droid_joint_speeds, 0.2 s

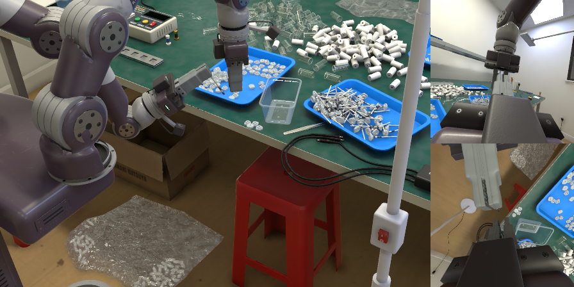R joints 5 33 8 92 0 49 -141, 493 -225 168, -3 0 -100, 69 72 -1, 11. L joints -44 34 81 48 1 -102 1, 441 -178 212, 63 -60 48, -70 -72 2, 2. Torso joints 647. Camera -429 -961 900, 60 53 -61, 62 -78 -7

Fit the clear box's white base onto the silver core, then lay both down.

[0.00, 0.00, 0.00, 0.00, 0.00, 0.00, 0.00, 0.91, 0.04, -0.20, 0.00, 0.17, -0.06, 0.23, -0.02, 1.00, 0.000]
